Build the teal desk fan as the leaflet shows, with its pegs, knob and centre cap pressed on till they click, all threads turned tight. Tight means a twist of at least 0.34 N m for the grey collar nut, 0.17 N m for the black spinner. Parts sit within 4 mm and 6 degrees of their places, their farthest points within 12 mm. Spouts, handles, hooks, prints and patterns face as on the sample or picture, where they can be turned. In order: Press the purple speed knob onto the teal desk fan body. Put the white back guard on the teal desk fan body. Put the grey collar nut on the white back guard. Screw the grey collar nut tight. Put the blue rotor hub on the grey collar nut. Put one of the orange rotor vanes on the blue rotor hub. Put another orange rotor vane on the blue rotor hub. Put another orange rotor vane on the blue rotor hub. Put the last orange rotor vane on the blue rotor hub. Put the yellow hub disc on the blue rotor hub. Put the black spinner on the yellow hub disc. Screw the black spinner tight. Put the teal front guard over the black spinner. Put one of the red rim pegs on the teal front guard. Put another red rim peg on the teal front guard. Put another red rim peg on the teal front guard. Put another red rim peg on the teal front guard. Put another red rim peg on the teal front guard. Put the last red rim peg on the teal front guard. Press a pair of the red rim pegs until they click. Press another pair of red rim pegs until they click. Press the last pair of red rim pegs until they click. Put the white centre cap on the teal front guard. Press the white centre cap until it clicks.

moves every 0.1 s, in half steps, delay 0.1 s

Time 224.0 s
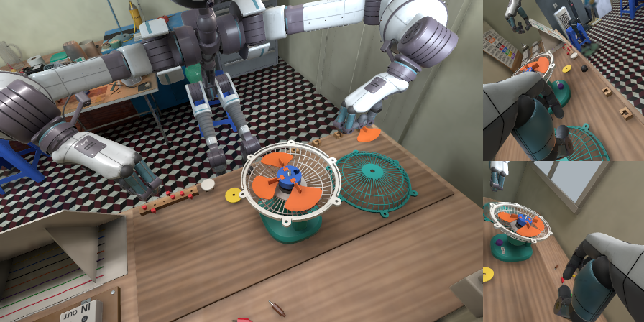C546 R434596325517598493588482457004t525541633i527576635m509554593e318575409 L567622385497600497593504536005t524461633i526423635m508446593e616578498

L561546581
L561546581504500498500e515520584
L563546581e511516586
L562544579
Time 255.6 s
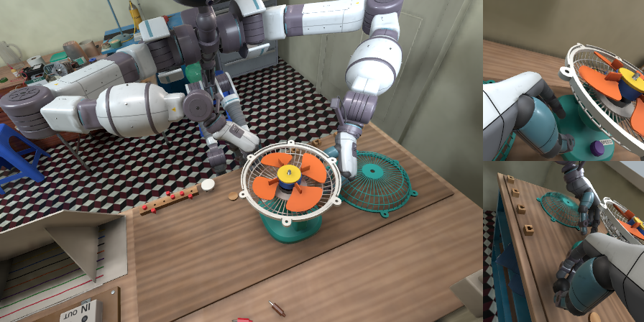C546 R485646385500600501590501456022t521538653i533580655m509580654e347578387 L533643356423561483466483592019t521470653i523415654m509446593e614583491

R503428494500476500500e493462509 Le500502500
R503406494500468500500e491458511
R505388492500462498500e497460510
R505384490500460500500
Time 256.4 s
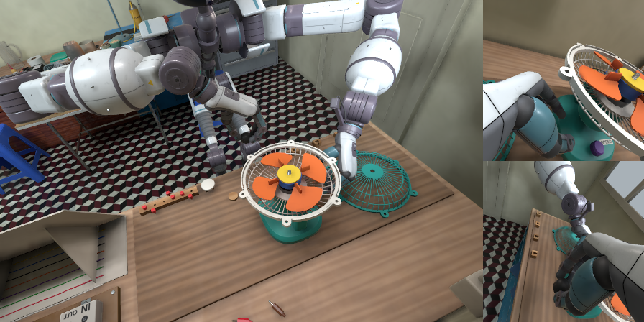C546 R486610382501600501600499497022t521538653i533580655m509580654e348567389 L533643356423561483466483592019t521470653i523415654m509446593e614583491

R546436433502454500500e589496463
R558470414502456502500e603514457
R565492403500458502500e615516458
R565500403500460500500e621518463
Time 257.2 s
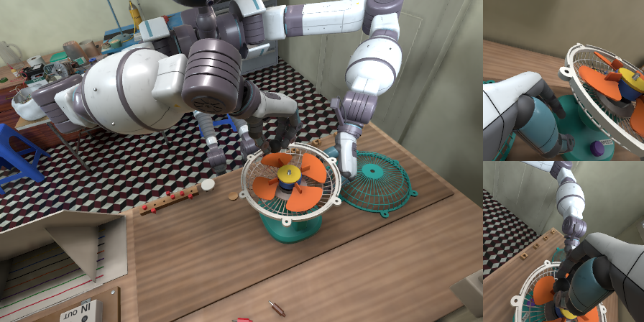C546 R506596351501600502585498553022t521538653i533580655m509580654e388569376 L533643356423561483466483592019t521470653i523415654m509446593e614583491

R526530461498484502500e561514497
R508538483e518514498
R498528498
hold
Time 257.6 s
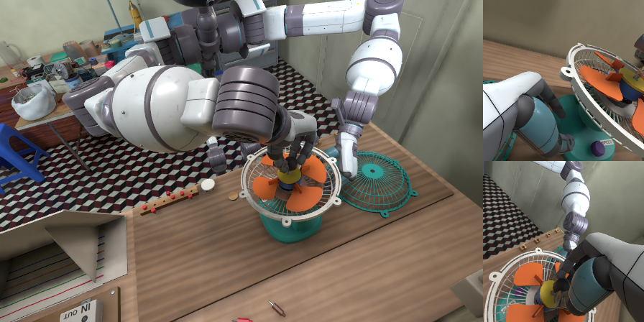C546 R513601342501600502577498564022t521538653i533580655m509580654e402572375 L533643355423561483466482592019t521470653i523415654m509446593e614583491

R500502502
hold
hold
L490506497
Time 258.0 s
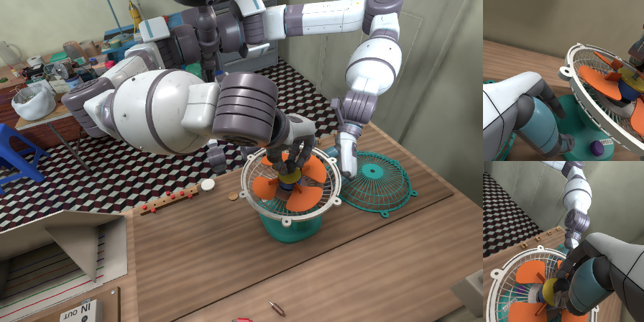C546 R512603342501600501577499563022t521538653i533580655m509580654e402573375 L533643356423561483466483592019t521470653i523415654m509446593e614583491

L480512496
L474518495500500502500
L479520494
L489522495e495498487
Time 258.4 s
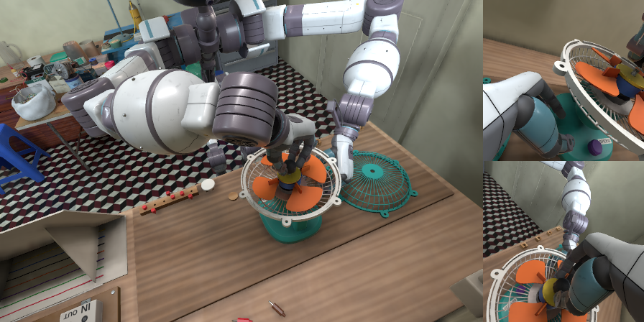C546 R512603342501600501577499563022t521538653i533580655m509580654e402573375 L530645355422561483466482592019t521470653i523415654m509446593e614584489

L498522498e497500492
L502520498
L502524500i499499501
Li498498501
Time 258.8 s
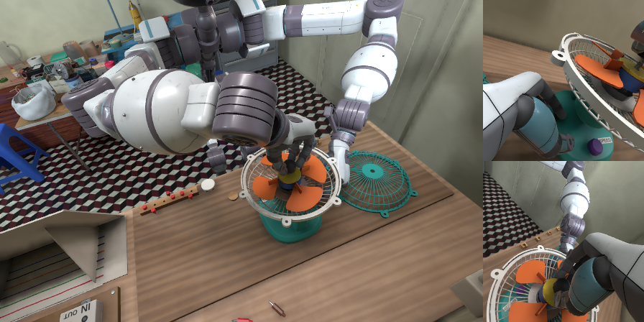C546 R512603342501600501577499563022t521538653i533580655m509580654e402573375 L529648354422560482466483593018t521470653i524416654m509446593e613584487

L500522502
Rt500510498i499493498 Li497495501
Li496495501
Li496494502
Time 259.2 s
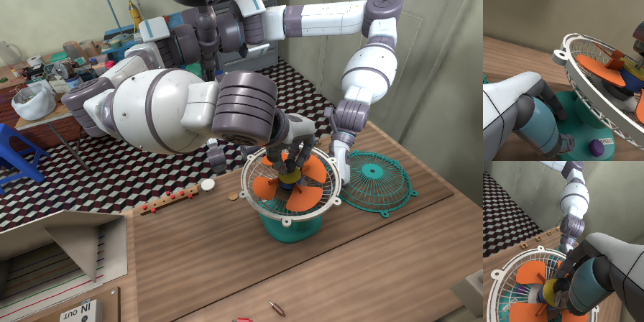C546 R512602342501600501577499563022t521538653i533580655m509580654e402573375 L529648354422560481466485593017t521470653i525418654m509446593e613585487

R500504496 Li495493502
R501512494502502496500 L500522502i495493501
R501518494 Li495492501
R501520494t502512497 Li495491500
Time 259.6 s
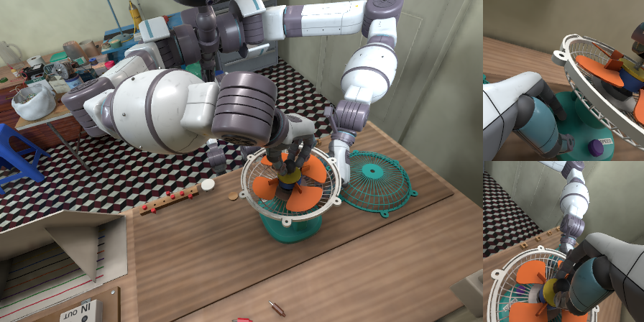C546 R512603342501600502578498563022t520537653i533579654m509580654e401573375 L529648354422560481466485593017t521470653i523418655m509446593e613585487

R502514496
R502510498 Li495490501
Li495490501
Li495490501
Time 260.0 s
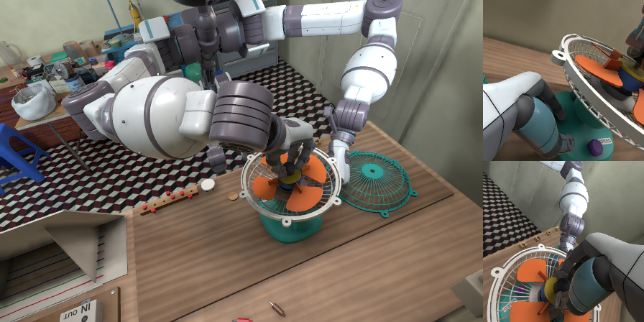C546 R512605342503600502578497563021t521537653i533579654m509579654e400575374 L529648354422560481466485593018t521470653i523417654m509446593e613585487

Li495489501
hold
R502506496 Li495488501
R502500496
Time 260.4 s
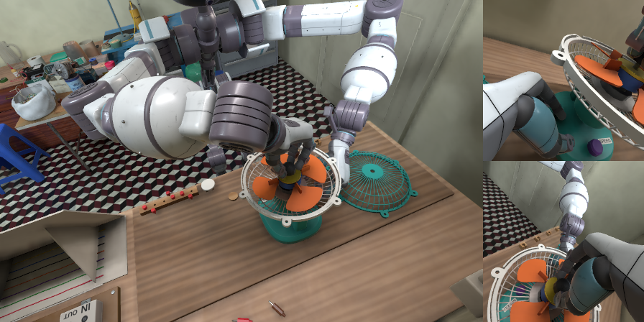C546 R512605342503600502578497563021t521537653i533579654m509579654e400575374 L529648354422560481466485593018t521470653i523417655m509446593e613585487

R500496496
R500494496 Li495487501
hold
Li495486501
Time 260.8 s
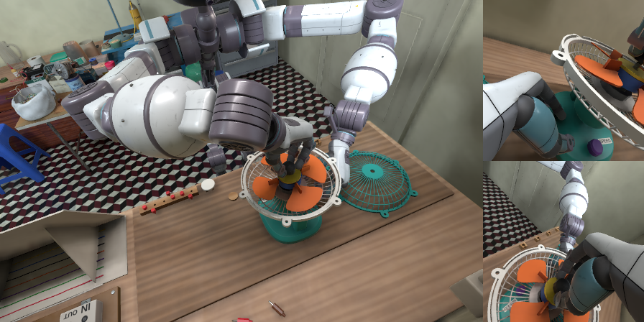C546 R512604342502600502578497563022t521537653i533579654m509580654e400575375 L529648354422560481466485593018t521470653i523417654m509446593e613585487

hold
hold
L502524500506498499500i494485501
hold
R503504494
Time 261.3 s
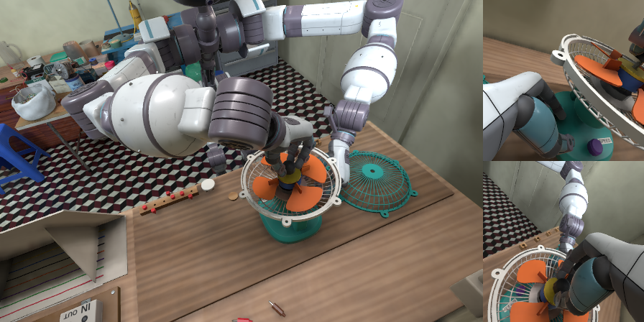C546 R512603342502600502578497563022t521537653i533579654m509580654e400575375 L529648354422560481466485593018t521470653i523416654m509446593e613585487

hold
R503506494 Li494484501
hold
hold
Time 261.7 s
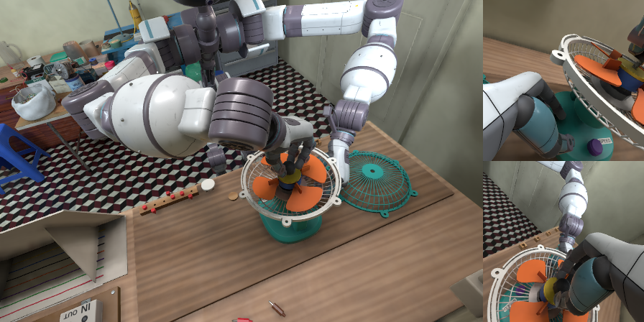C546 R512603342502600502578497563022t521537653i533579654m509580654e401575375 L529648354422560481466485593018t521470653i523416655m509446593e613584487

Li494483501
R503502494
R503498494
R503498494
R503500494 Li494482501
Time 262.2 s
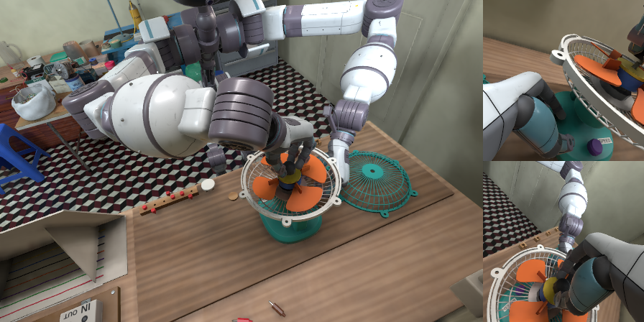C546 R512603342502600502578497563022t521537653i533579654m509580654e401575375 L529648354422560481466485593018t521470653i523416655m509446593e613584487

hold
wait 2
R502508498498498500500
R504514500 Li494481501
R504518500498498500500
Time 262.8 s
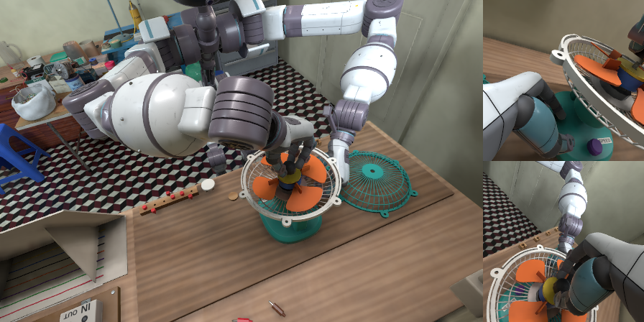C546 R512603342502600502578497563022t521537653i533579654m509580654e401574375 L529648354422560481466485593018t521470653i523416655m509446593e613584487

R502518498
Li494481500
R502508496
hold
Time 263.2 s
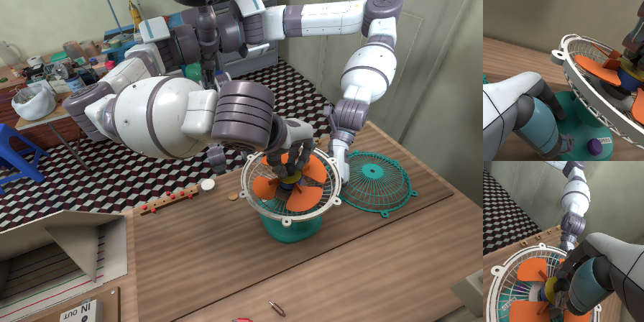C546 R512605342503600500577498564022t521537653i533579654m509580654e400576374 L529648354422560481466485593019t521470653i523415655m509446593e613584487

hold
hold
R500506496500518500500e476490501
R500506496500540500500
R500506496500566500500e425480508 Li493481502
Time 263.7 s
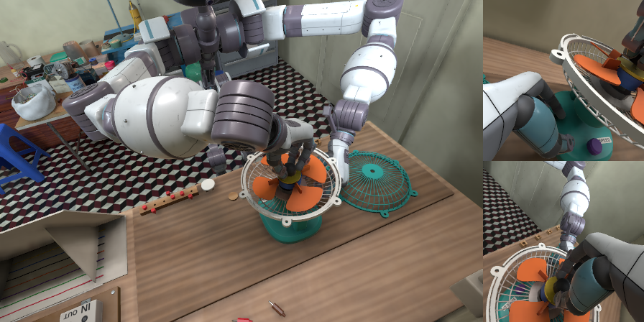C546 R512605342502600500579498561021t521537653i533579654m509580654e399575374 L529648354422560481466485593019t521470653i523415654m509446593e613584487

R498506496502582500500
R498506498502590498500e415452519
R500506498500590498500t503511497
R500506498500586498500
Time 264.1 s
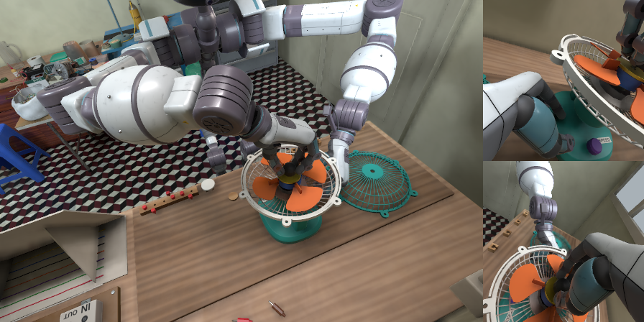C546 R512605342501600500599499514021t521537653i533579654m509580654e385569377 L529647354422560481466485593019t521470653i522415655m509446593e613584487

R502506498500582498500e469430525
R502506498500574500500
R502506498498562500500
R502504498498544500500 Li494480500
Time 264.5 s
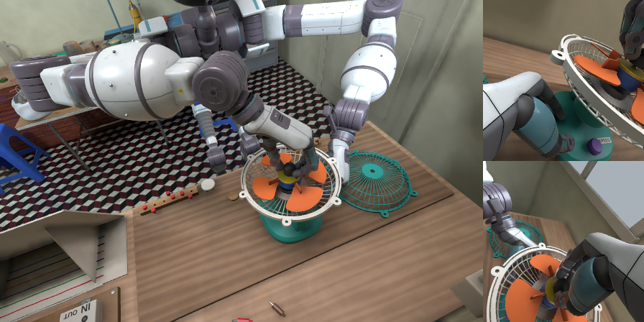C546 R512606343501600500591499459021t522538653i533580655m509580654e378555381 L529647354422560481466485593019t521470653i522415655m509446593e613584487

R502502498500524500500
R502498496e506484505
R502494496
R502492498 L502526498
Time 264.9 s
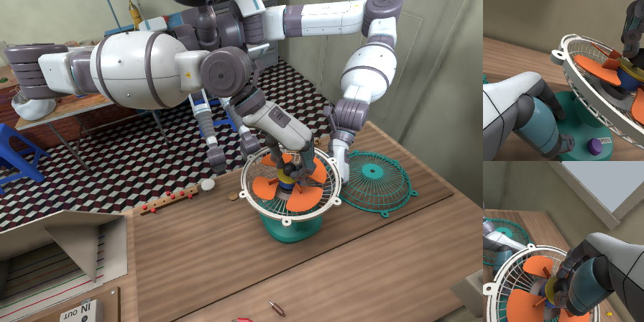C546 R512605343501600500581499441021t522538653i533580655m509580654e379550383 L529647354422560481466485593019t521470653i523416655m509446593e613584487

hold
Li493479500
hold
Li493478500
Rt501508498i499495498
Rt500503499i500498499m500498499
R502492496t500499500i500501500m500501500
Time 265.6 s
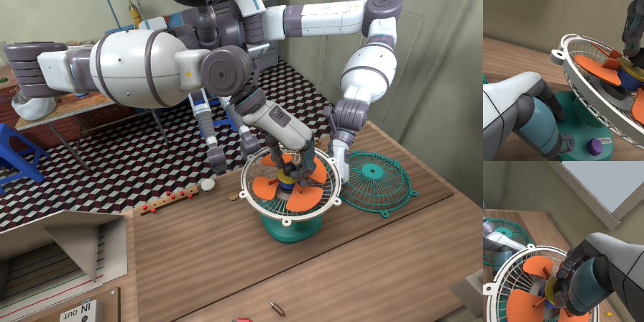C546 R512605343501600500581499441022t522537653i533580655m509580655e379550383 L529648354422560481466485593019t521470653i523415654m509446593e613584487

Li493478501
R500498496i500501500m500501500
R500508496t500497500i500502500m500503500
R503512494502500500500t500494500i500505500m500506500
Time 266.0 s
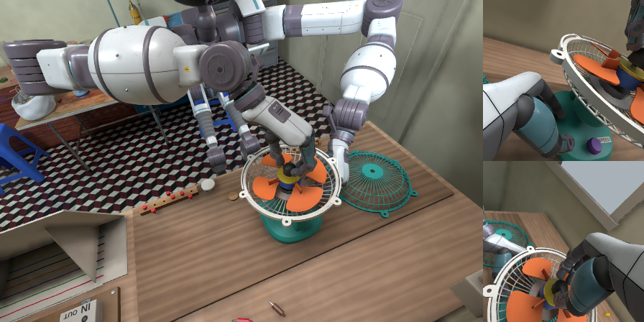C546 R512603343501600499581499441024t522537653i534581655m509581655e379549383 L528647354422560481466485593019t521470653i522414654m509446593e613584487

R505512492504500500500t500494500m500505500
R507510493m500503500
R505510492t500498500
R505514494 Li493480501
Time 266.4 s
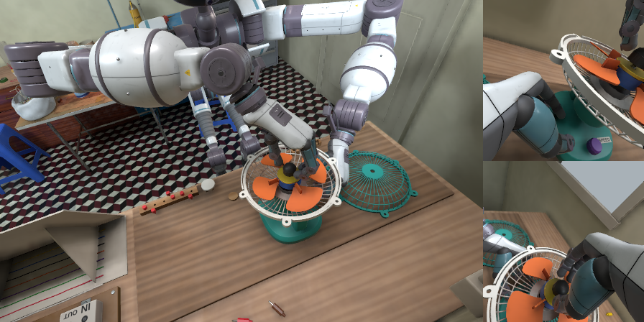C546 R513604343501600501581500441035t522531653i534586655m509586655e380550383 L528647354422560481466485593019t521470653i522414654m509446593e613584487

hold
R502508496
hold
hold
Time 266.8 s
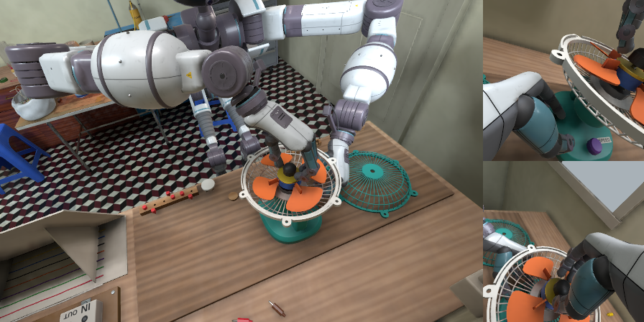C546 R513605343501600501581500441035t521530653i534586655m509586655e380550383 L529647354422560481466485593019t521470653i522415655m509446593e613584487

hold
R505504490495500489500t500499500i500501500m500501500
R507502489490500483500
R509504489492500485500
R513504495t500499500
